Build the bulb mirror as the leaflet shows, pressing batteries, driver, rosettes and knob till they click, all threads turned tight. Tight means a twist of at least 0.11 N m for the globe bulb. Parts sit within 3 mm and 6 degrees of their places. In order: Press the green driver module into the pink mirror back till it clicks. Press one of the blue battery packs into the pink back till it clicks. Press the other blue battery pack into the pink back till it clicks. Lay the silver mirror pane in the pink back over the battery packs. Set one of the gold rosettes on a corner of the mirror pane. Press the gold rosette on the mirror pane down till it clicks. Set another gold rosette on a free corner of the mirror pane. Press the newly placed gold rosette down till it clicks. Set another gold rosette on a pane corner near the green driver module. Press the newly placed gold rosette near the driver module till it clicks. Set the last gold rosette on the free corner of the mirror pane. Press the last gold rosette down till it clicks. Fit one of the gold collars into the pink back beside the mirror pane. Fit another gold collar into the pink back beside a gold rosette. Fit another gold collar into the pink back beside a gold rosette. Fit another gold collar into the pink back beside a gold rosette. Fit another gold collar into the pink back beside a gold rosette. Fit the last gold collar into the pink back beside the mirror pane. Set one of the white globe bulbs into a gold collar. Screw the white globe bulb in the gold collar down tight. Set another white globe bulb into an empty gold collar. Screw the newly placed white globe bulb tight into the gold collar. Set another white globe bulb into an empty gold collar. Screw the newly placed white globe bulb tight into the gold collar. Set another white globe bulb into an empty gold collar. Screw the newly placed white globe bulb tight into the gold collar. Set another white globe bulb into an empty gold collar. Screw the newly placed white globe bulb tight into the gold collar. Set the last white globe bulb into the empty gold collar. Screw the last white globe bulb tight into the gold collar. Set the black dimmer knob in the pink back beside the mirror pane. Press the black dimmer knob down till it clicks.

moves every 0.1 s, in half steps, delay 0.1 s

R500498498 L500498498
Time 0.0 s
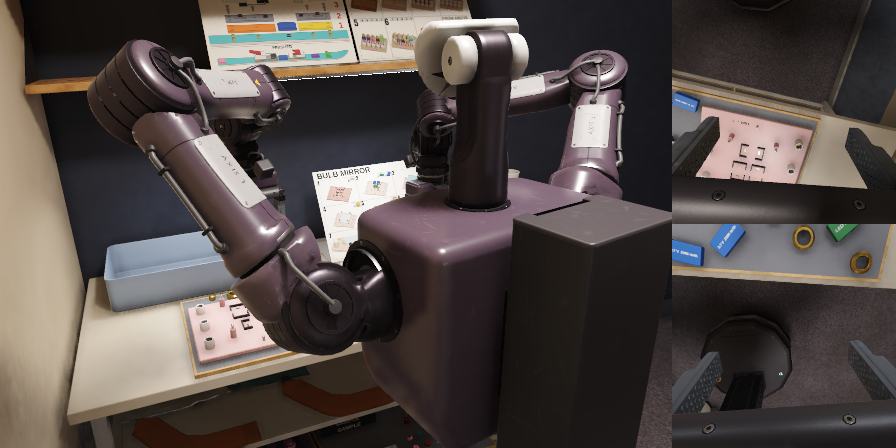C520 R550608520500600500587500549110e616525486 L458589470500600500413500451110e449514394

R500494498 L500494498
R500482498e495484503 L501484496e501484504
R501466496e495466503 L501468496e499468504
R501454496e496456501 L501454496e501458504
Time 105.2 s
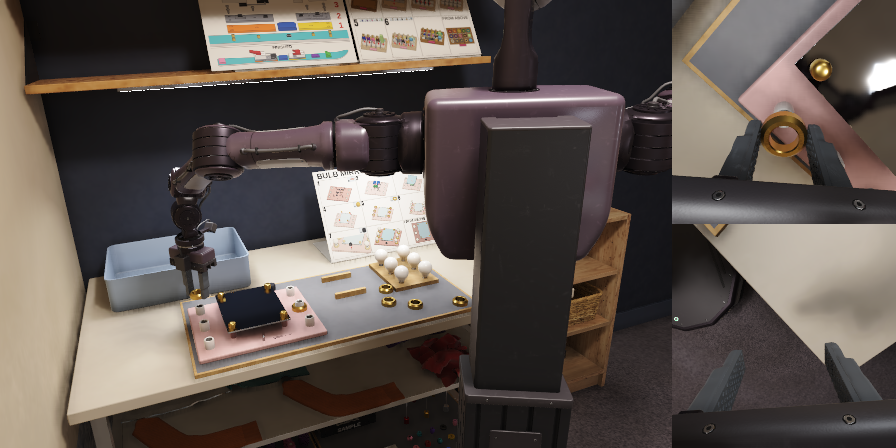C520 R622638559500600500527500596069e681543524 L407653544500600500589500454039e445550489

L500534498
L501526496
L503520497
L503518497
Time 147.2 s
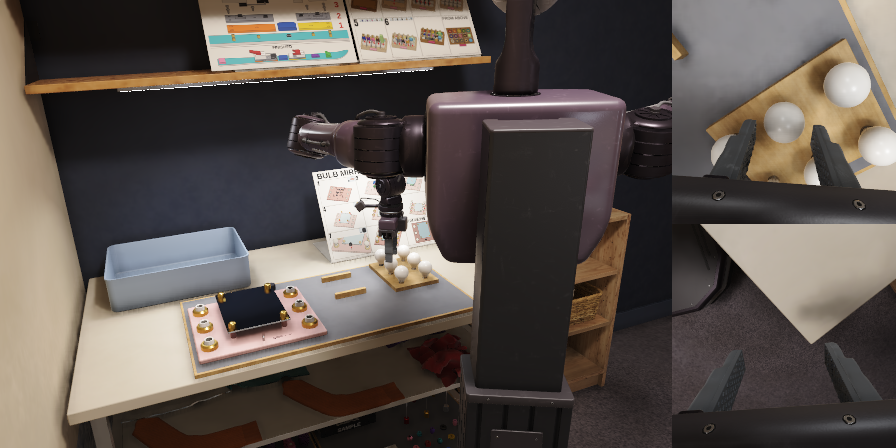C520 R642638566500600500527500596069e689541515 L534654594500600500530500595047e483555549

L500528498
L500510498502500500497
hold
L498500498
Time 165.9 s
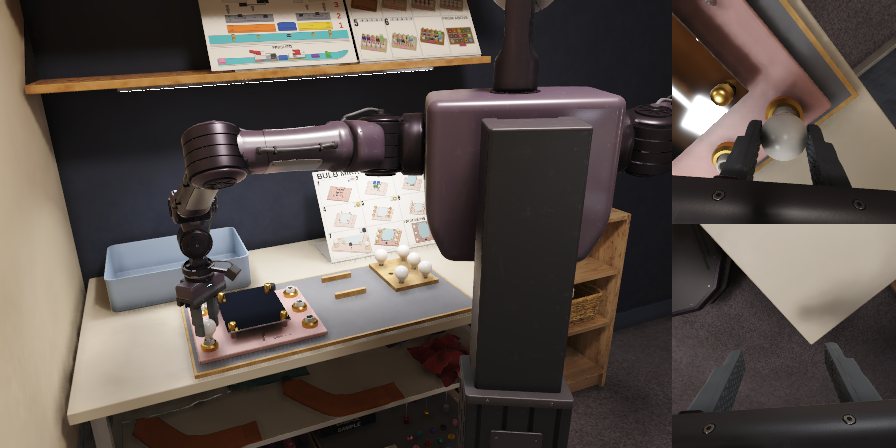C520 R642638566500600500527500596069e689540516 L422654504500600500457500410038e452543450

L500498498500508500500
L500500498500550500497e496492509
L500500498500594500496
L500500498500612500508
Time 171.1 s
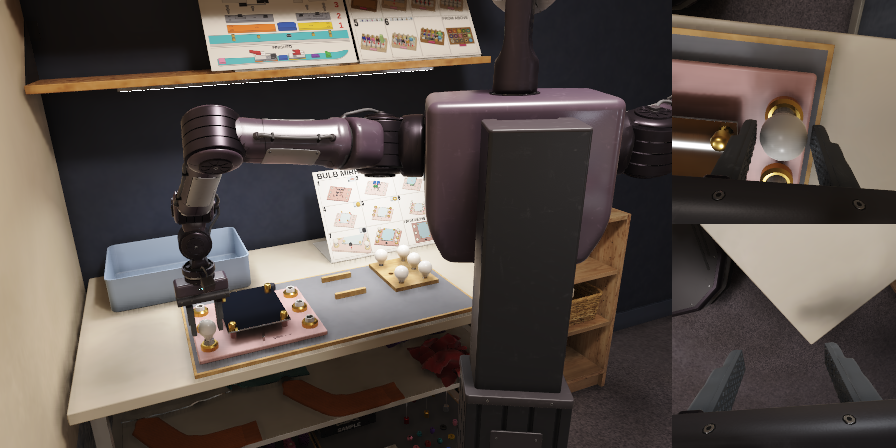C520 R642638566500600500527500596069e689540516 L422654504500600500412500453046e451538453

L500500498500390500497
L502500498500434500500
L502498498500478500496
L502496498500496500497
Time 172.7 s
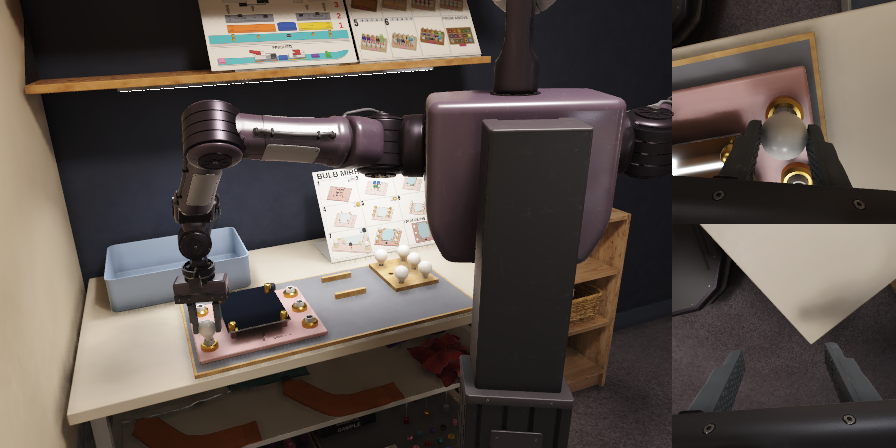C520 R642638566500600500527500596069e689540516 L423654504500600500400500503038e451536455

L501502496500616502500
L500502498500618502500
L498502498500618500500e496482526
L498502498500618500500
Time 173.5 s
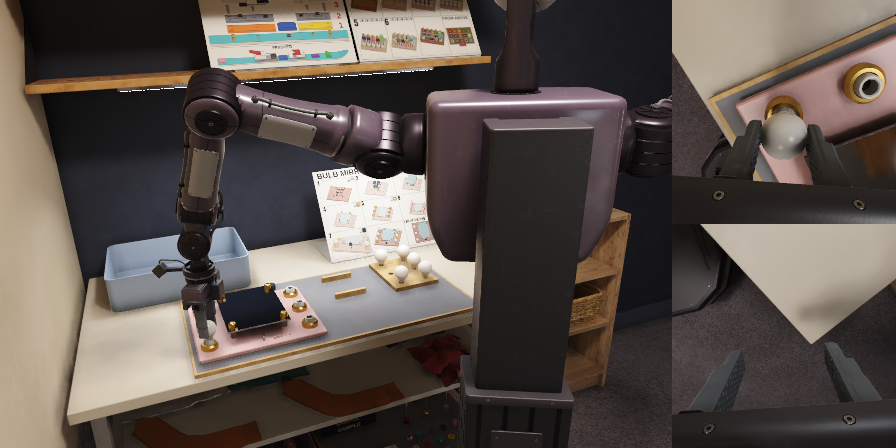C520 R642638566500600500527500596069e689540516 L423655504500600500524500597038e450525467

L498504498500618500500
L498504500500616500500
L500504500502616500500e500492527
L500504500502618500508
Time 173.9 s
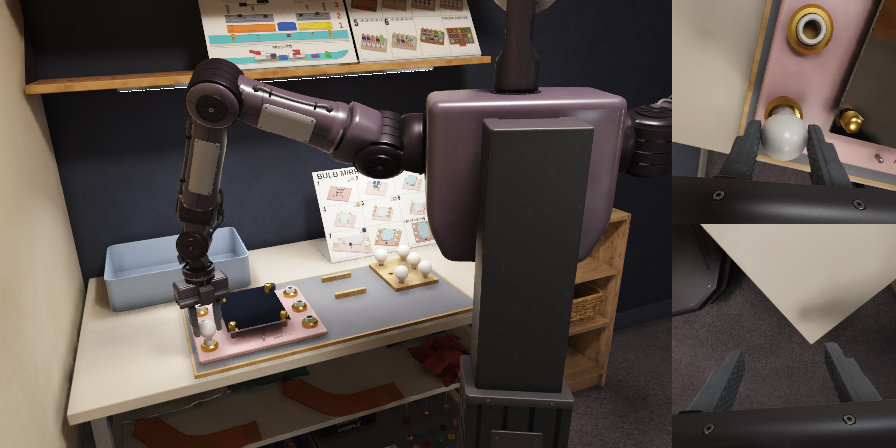C520 R642638566500600500527500596069e689540516 L423655504501600500591500542039e450522473

L500504498500620502500
L500502498500620500500
L501502496500612500508e501494525
L501502496500572500508
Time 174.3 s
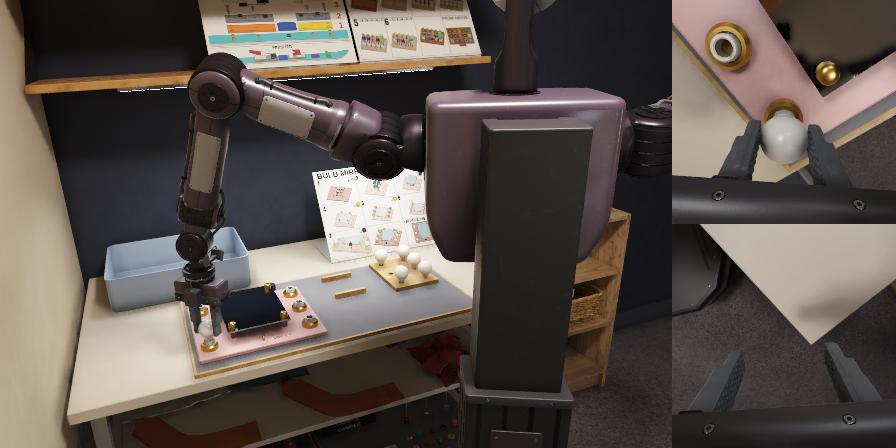C520 R642638566500600500527500596069e689540516 L422655504500600500590500457039e451519479

L500500498
L500500498500504500508
hold
hold
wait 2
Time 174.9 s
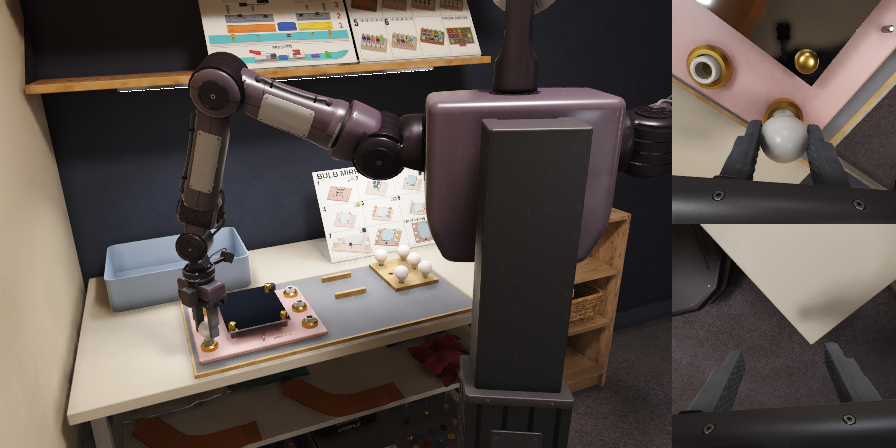C520 R642638566500600500527500596069e689540516 L422656504500600500579500439038e451519481

hold
hold
L500500498502500500510
L500500498502500500508
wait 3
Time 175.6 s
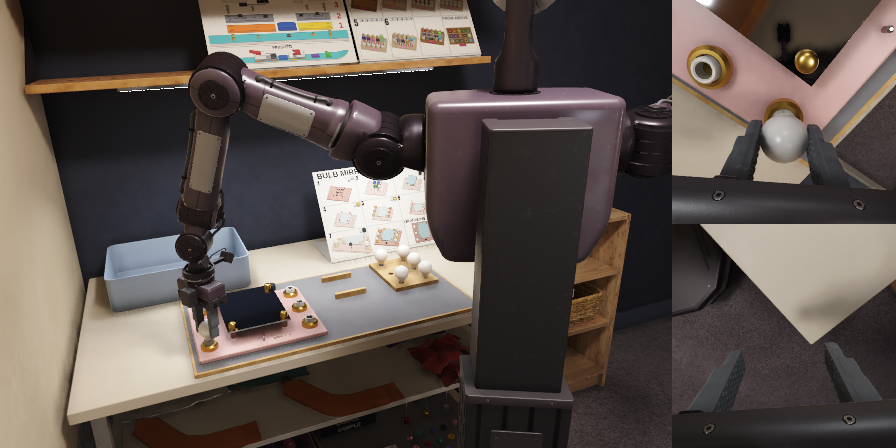C520 R642638566500600500527500596069e689540516 L422656504500600500579500439038e451519481

L502498498
L502486498
L502468498
L504440499
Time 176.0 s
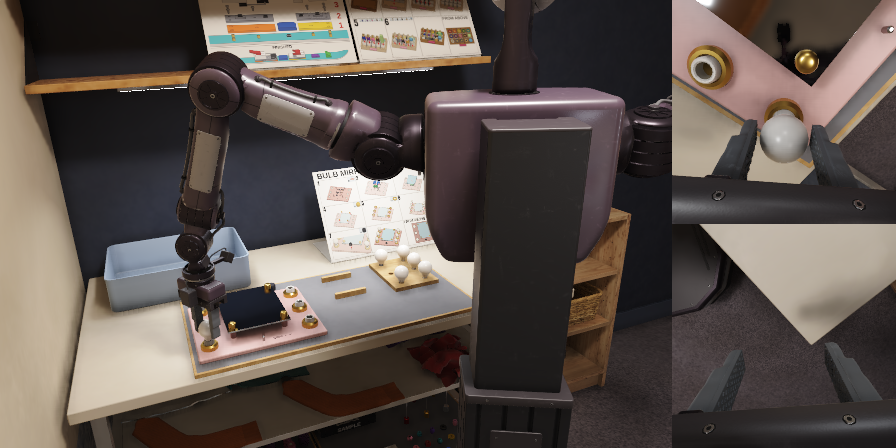C520 R642638566500600500527500596069e689540516 L422655504500600500579500439046e451518480

L508408502500498500500
L530414515500490500500
L567452539500476500500e521472480
L594488557498468500500e501500488
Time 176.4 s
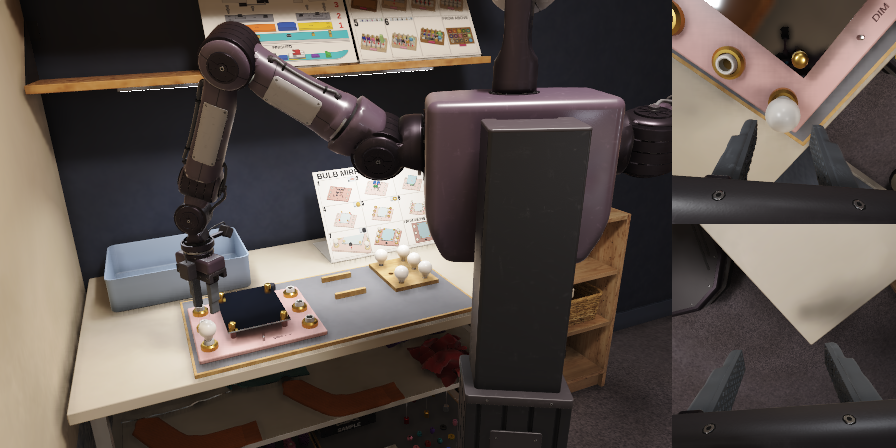C520 R642638566500600500527500596069e689540516 L425639506500600501581501441046e458506476

L601504563498466500500
L603510563500466498500
L603510561502466500500
L605510562500464500500
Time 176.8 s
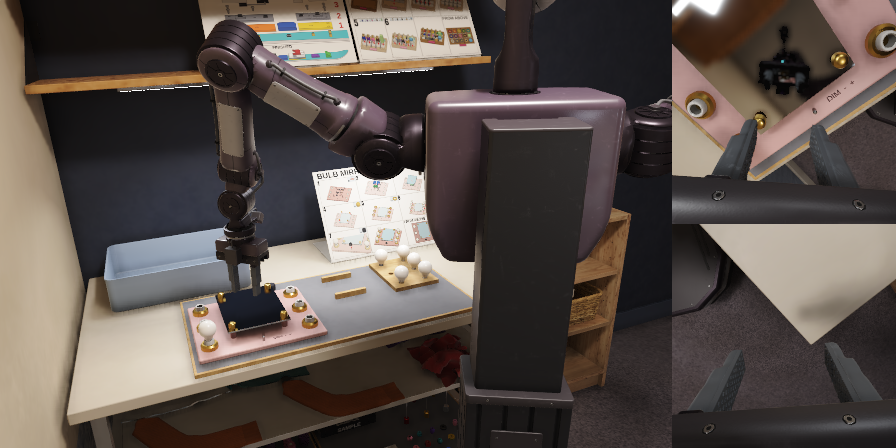C520 R642638566500600500527500596069e689540516 L446638520500600500593500464046e457508475

L603510561500464500500
L603510561500464500500
L603510561500464500500
L603510561500466500500
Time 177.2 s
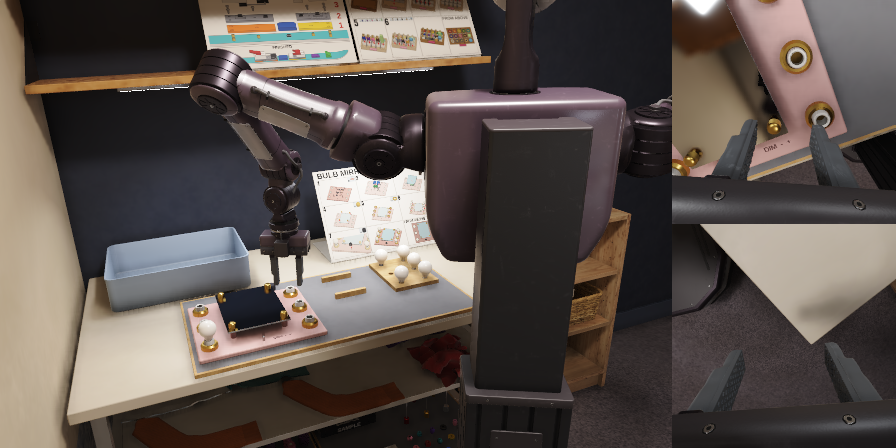C520 R642638566500600500527500596069e689540516 L469641534500600500600500490046e450520483

L603508561502466498500
L587506552502470500500
L560504534500478500500
L542504522500484500500
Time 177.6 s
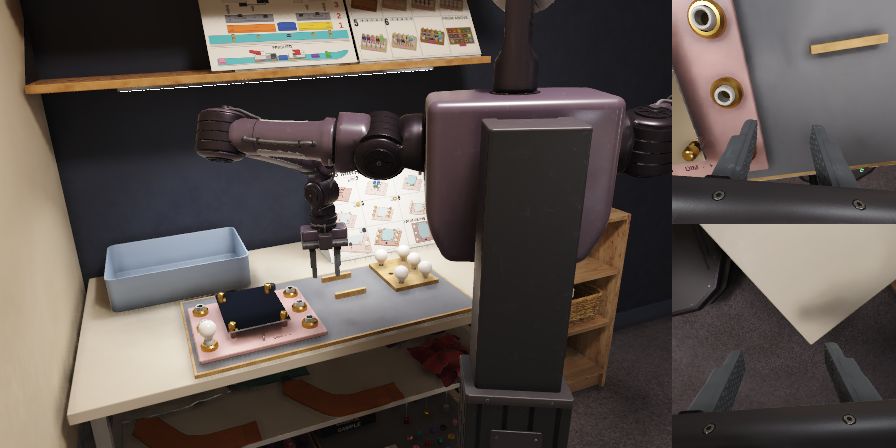C520 R642638566500600500527500596069e689540516 L491643548500600500599500515046e446546496

L537504518500488500500
L537502520500488500500e518556539
L538502523500488500500e517528545
L544504524500486500500e521514554
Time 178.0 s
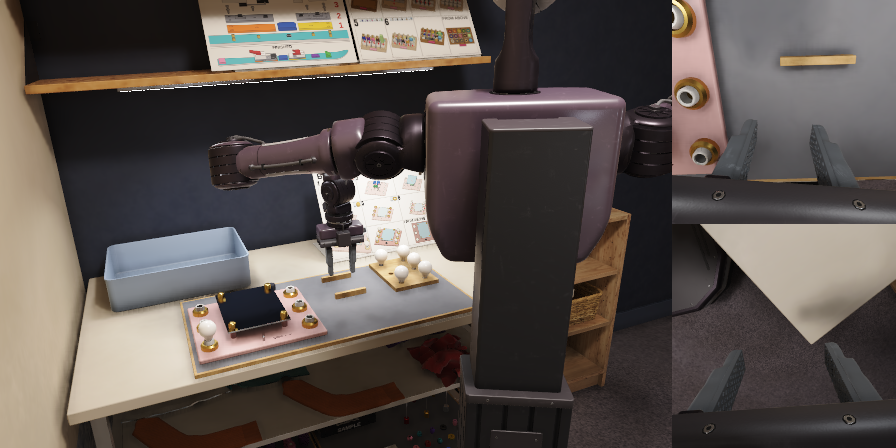C520 R642638566500600500527500596069e689540516 L499644553500600500597500526046e448560503

L549504527500484500500e526510561
L551504530500484500500e528508561
L552502532500482500500e535506565
L571506542500476500500e550506580
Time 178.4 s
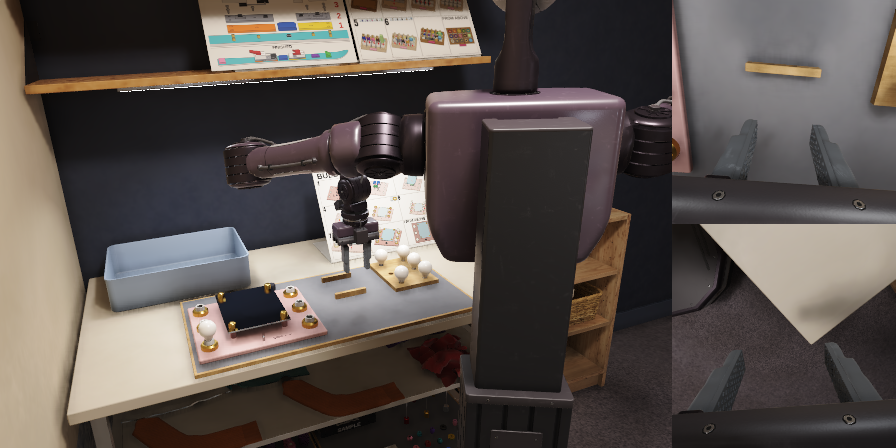C520 R642639566500600500527500596069e689540516 L510645560500600500593500537046e453563516

L592508555500468500500e569502597
L601508561500466500500e583490600
L598508558502468500500e587476591
L575504543502474500500e573474567
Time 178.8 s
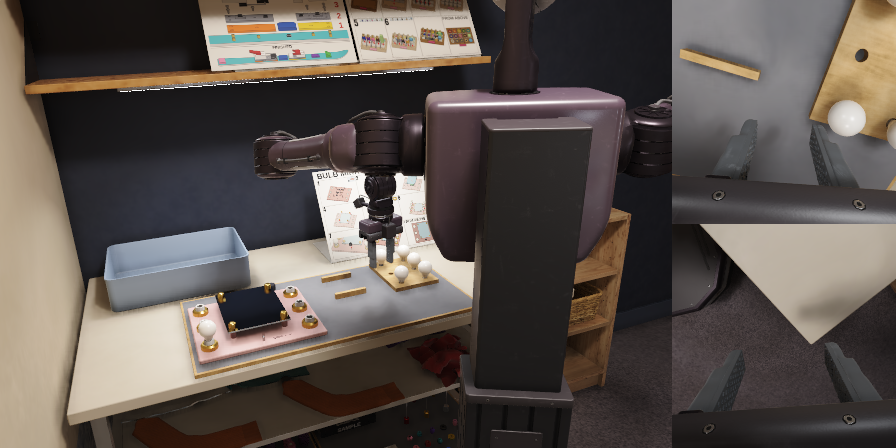C520 R642638566500600500527500596069e689540516 L528647571500600499582500557046e467562535

L547502527502484500500e552480542
L522500511500492498500e528490520
L506498501
hold
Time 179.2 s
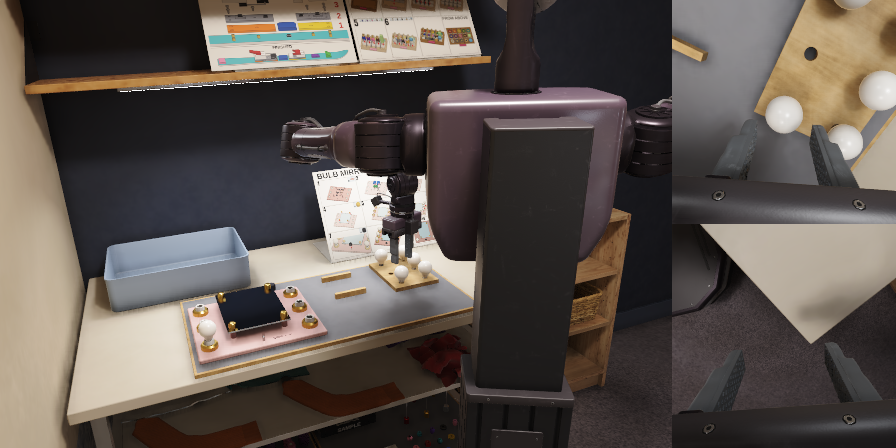C520 R643638566500600500527500596069e689540516 L540648579500600500574501568046e479557545

hold
hold
hold
L498522498e511504506
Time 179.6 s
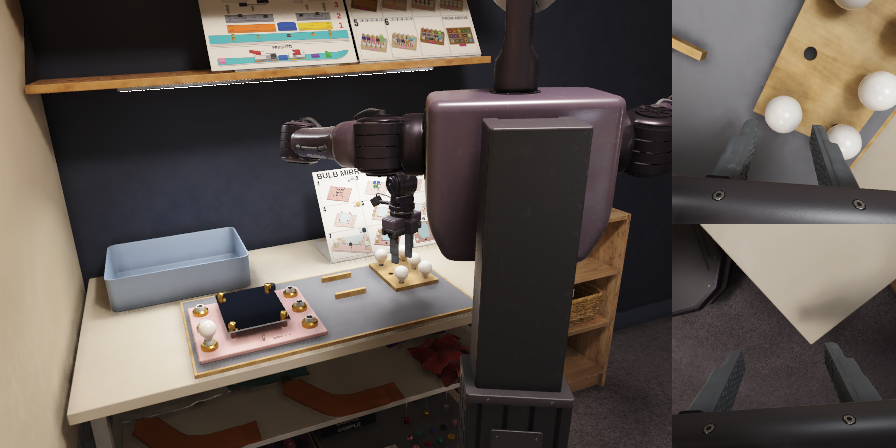C520 R642638566500600500527500596069e689540516 L540648579500600500574500568046e478557545

L498542498e514502509
L498548498502500500500e518508510
L500542500
L500528498
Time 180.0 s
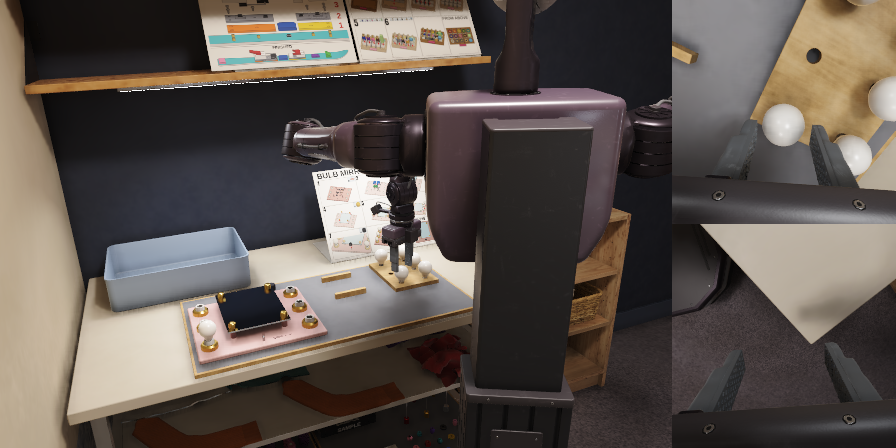C520 R642638566500600500527500596069e689540516 L540656579500600500574500568046e480558546

L498512498500500500497
L498502498
L498500498500500500496
hold
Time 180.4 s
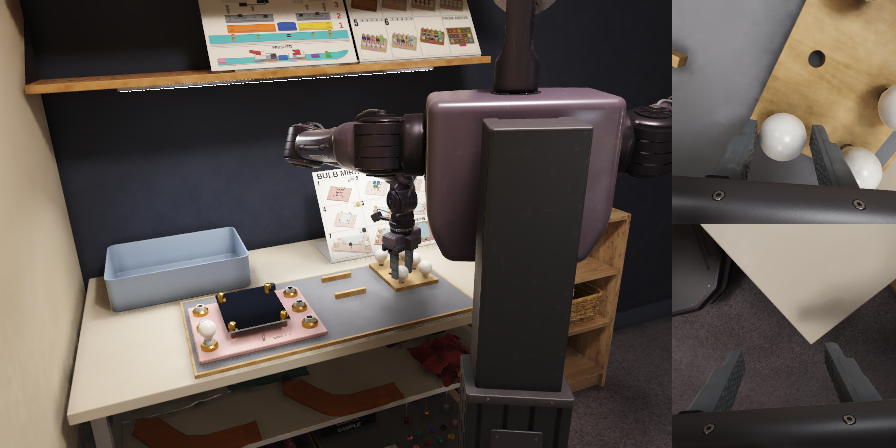C520 R642638566500600500527500596069e689540516 L540660579500600500574500568046e481560546

L498498498500500500497
hold
L500498498500500500497
L500498498
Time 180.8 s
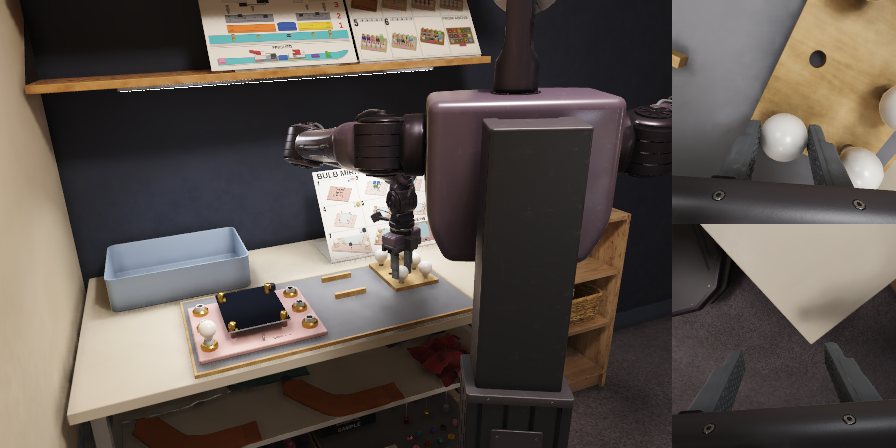C520 R642638566500600500527500596069e689540516 L540660579500600500574500568040e481560546

L500494498
L498478498
L497456497500498500500
L489424495500490500500e483462494
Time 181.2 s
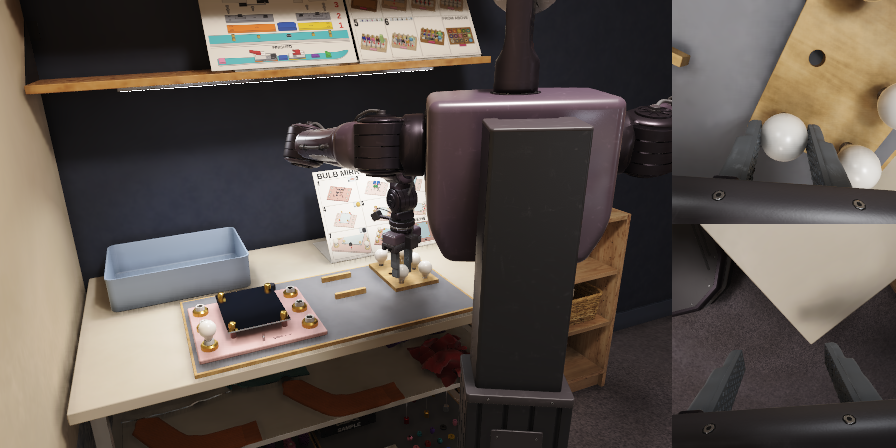C520 R642638566500600500527500596069e689540516 L540658579500600500574500568038e480559546

L472406490500476500500e472432488
Re497500503 L434426482500448500500e448440464
L402462472500422500500e429478440
L384486467500408500500e420500423
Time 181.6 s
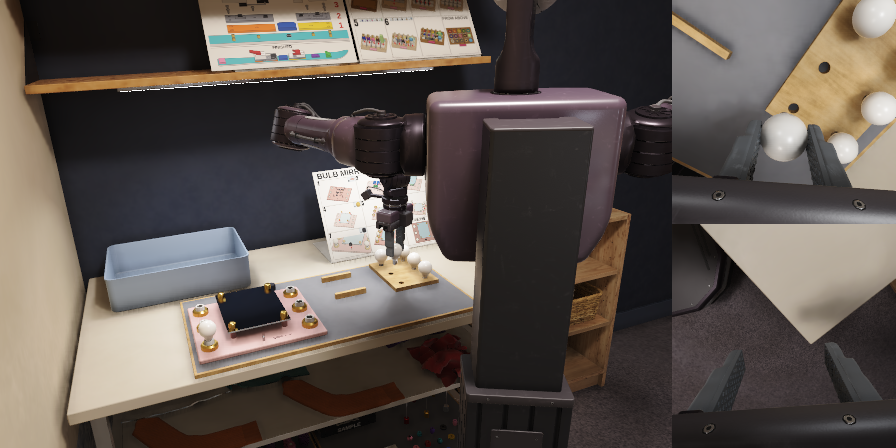C520 R643639566500600500527500596069e689540515 L533641577500600501557500582038e472548541

L380496468500404500500e430506417
L382500468498404500500e437506415
L382500468500404500500
L384500469500404500500
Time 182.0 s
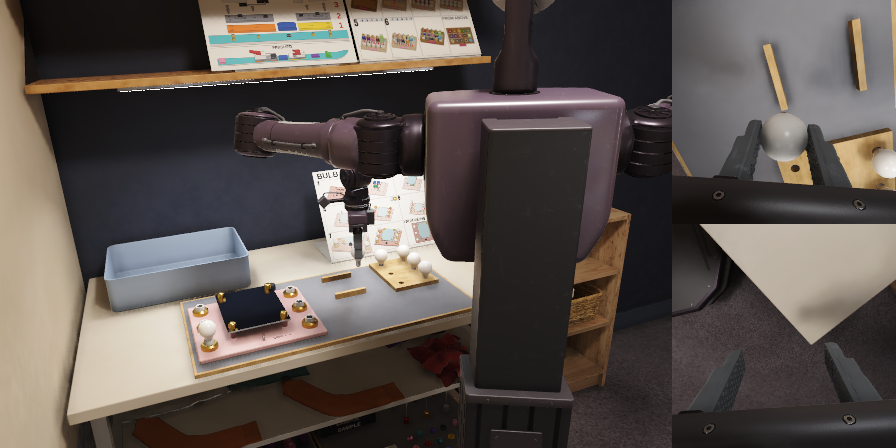C520 R642638566500600500527500596069e689540516 L507640570500600500489500599038e455548522

L384498469500404500500
L384498467500404502500
L386498469500406502500
L384498469500404500500
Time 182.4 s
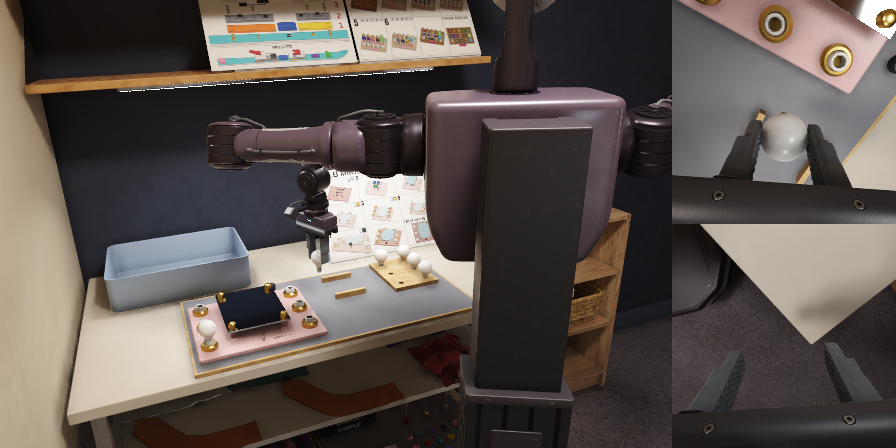C520 R642638566500600500527500596069e689540516 L480640563500600500424500565038e447550501

L384498469500404500500
L386498469500406500500
L386498469500406500500
L386498469500404502500e500508471
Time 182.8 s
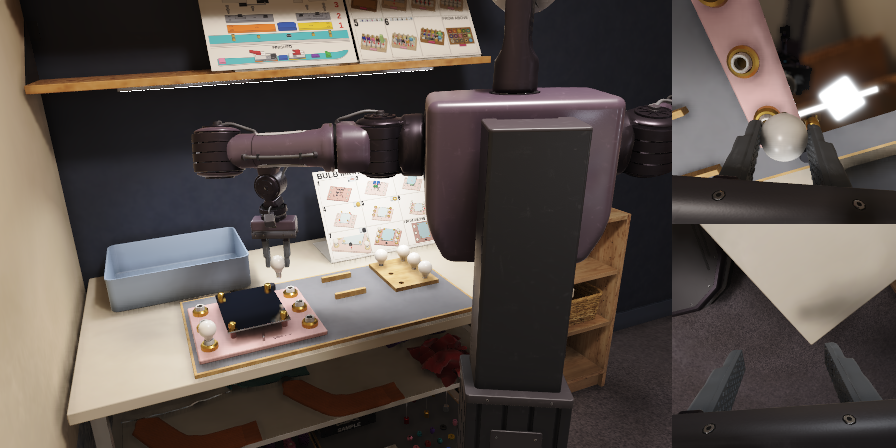C520 R642638566500600500527500596069e689540516 L454640556500600500400500497038e445550486

L386498467500404502500
L386498467500406500500e500494492
L386498469500406500500e499488506
L390504470500410502500
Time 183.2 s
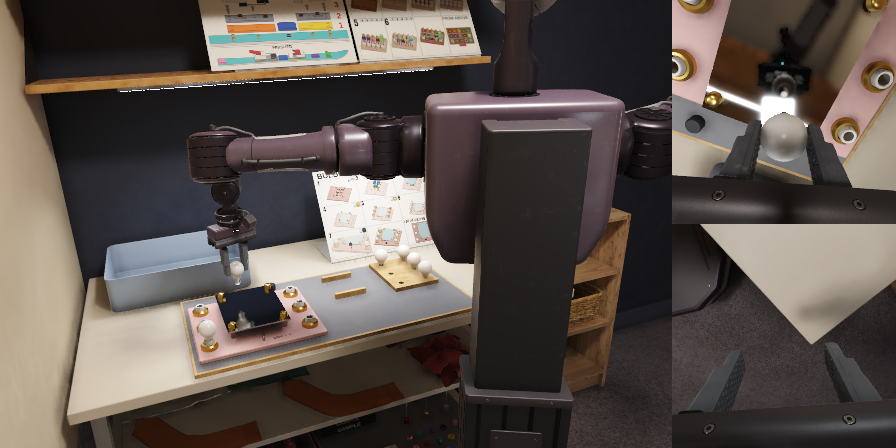C520 R642638566500600500527500596069e689540516 L428639549501600500428500430038e445550481

L404510473500420502500
L438522482502448502500
L473530492502476502500
L493520494
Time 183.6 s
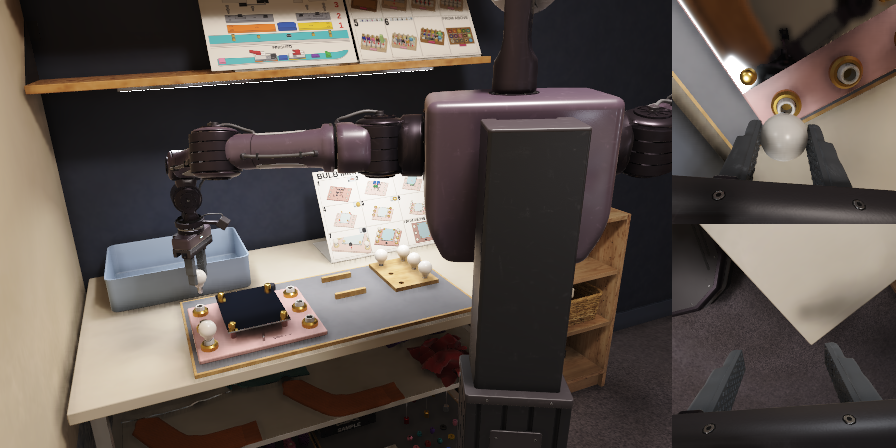C520 R642638566500600500527500596069e689540516 L408643544500600500478500402038e444549484

hold
hold
hold
hold
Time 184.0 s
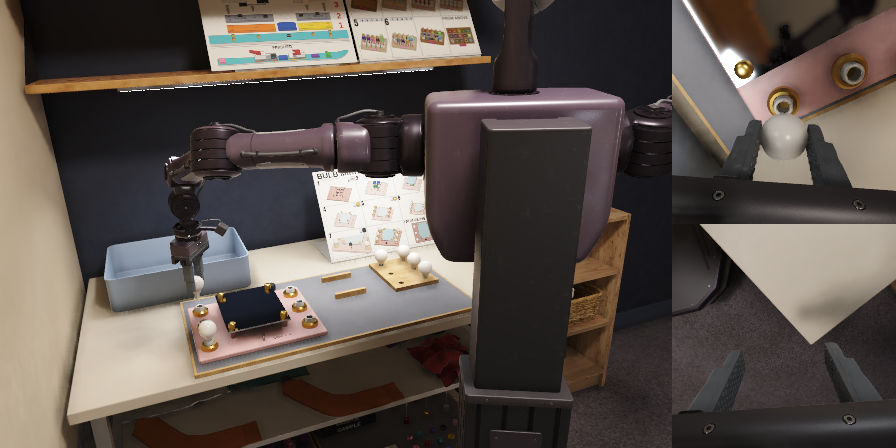C520 R642638566500600500527500596069e689540516 L407646544500600500481500402038e445549485

hold
L504512499
L506526499
L504526499
L500520498
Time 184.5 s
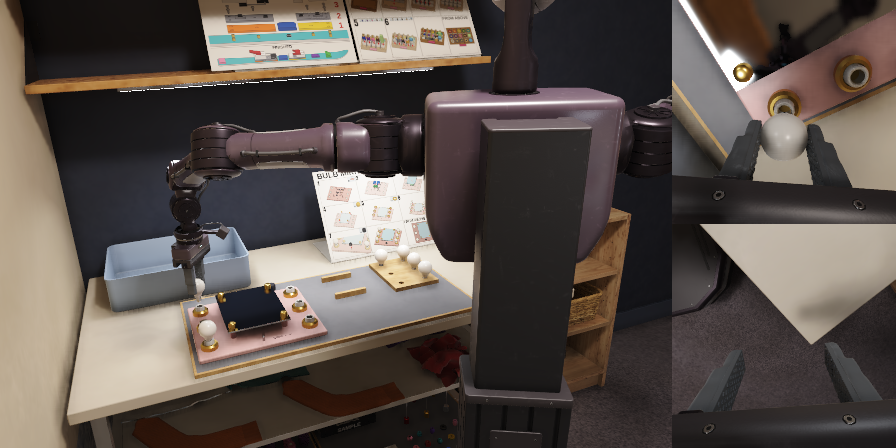C520 R642638566500600500527500596069e689540516 L407649544500600500481500402038e445550487

L501516496
L503510497500508500500
L502504498500548500500
L502500498500592500500
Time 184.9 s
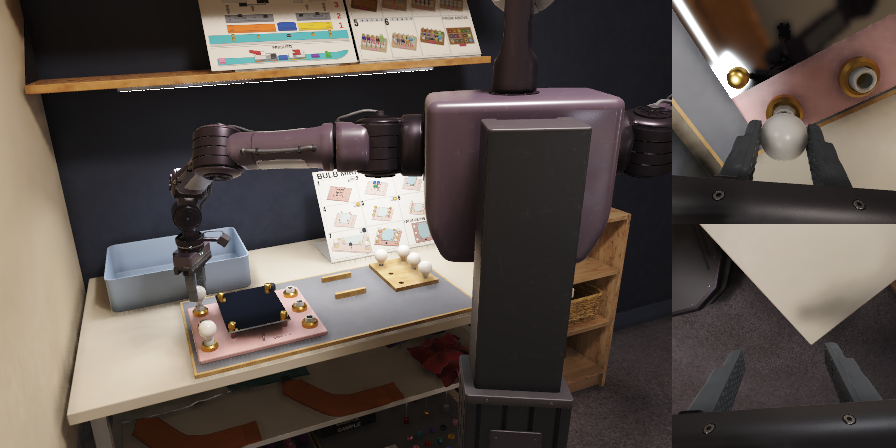C520 R642638566500600500527500596069e689540516 L407653544500600500478500402038e445550488

L502500498500612500500
L502500498500616500497
L500500498500616500496
L500500498500616500508
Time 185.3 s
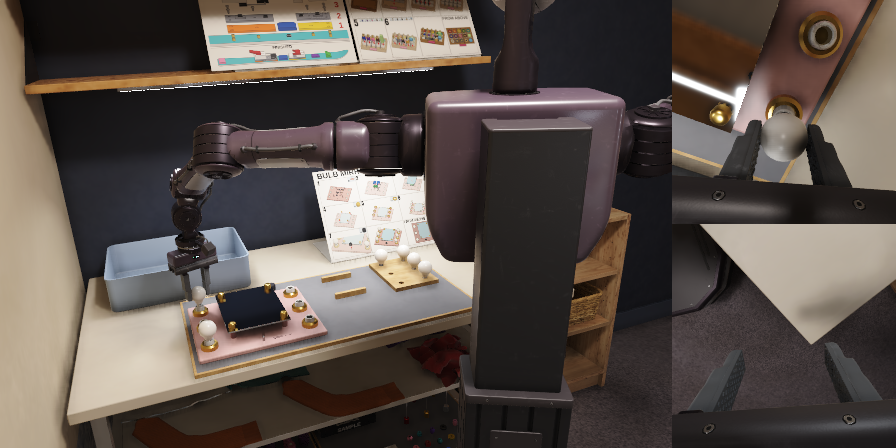C520 R642638566500600500527500596069e689540516 L407653544500600500416500446038e445549489

L500500498500616500500
L500500498500616500500
L500500498500614500500
L500500498500614500500
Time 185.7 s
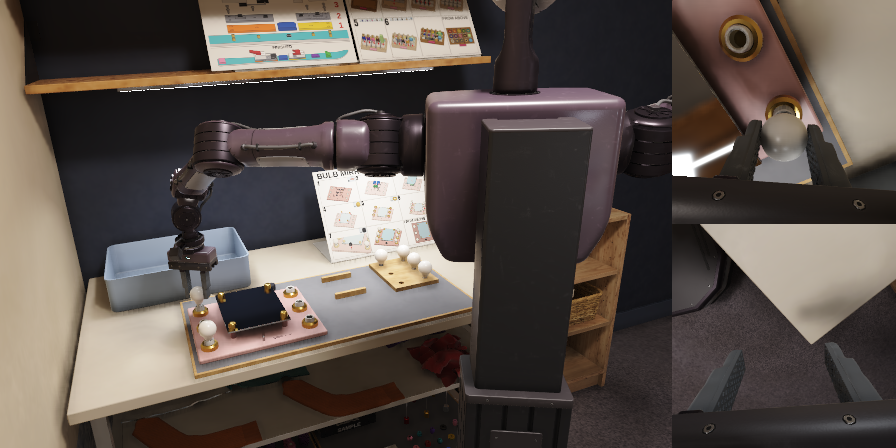C520 R642638566500600500527500596069e689540516 L407653544500600500405500531038e445548490

Re499500504 L500500498500616500500e500506502
L500500498500614500500
L500500498500614500500
L500500498502616500500
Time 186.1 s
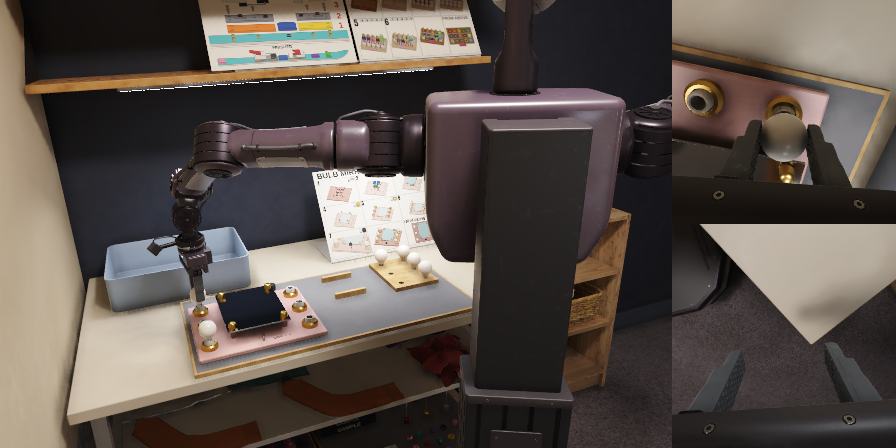C520 R642638566500600500527500596069e689540516 L407653544500600500463500593038e445549490

L500500498502616500500
L500500498500614500500
L500500500500614502500
L500500500502616500500
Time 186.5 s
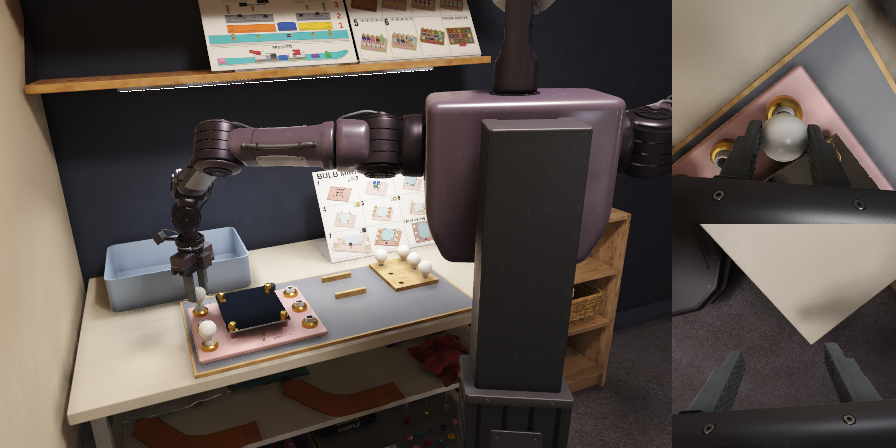C520 R642638566500600500527500596069e689540516 L407653544500600500548500588038e445548490

L500500500502616500500
L500500500500614500500
L500500498500616500500
L502500498502616500500
